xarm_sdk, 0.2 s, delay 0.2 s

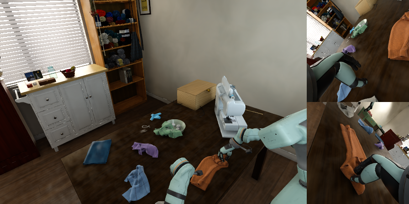R 515 -104 19, 0 1 -100, 57 82 0, 3, tips 12 29 105, 19 44 106, 4 44 105. L 520 261 122, 0 -1 -100, -97 26 0, 35, tips 13 -16 104, 18 -63 106, 3 -63 105. Base. Camera 84 600 845, 77 -44 -47, -54 -84 -8
right.set_servo_cartesian([514.6, -103.6, 19.0, 179.8, -0.3, 145.5])
right.set_gripper_position(29)
right.move_thumb(12.4, 28.9, 105.5)
right.move_index(18.5, 44.1, 105.9)
right.move_middle(3.7, 44.3, 105.3)
left.set_servo_cartesian([519.8, 260.8, 121.8, -179.9, -0.3, -104.8])
left.set_gripper_position(370)
left.move_thumb(12.7, -15.6, 104.3)
left.move_index(17.8, -63.2, 105.7)
left.move_middle(3.3, -63.3, 105.2)
base.move(0.0, 0.0, 0.0)

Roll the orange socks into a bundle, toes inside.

right.set_servo_cartesian([516.9, -99.3, 33.7, 181.7, 0.1, 146.3])
right.set_gripper_position(0)
right.move_thumb(14.2, 48.0, 98.6)
right.move_index(16.9, 32.7, 101.0)
right.move_middle(4.0, 39.1, 102.9)
left.set_servo_cartesian([520.1, 260.8, 121.7, -180.0, -0.3, -104.8])
left.move_thumb(12.6, -15.7, 104.3)
left.move_index(17.9, -63.8, 105.1)
left.move_middle(3.3, -63.8, 105.1)
base.move(0.2, 0.0, 0.0)
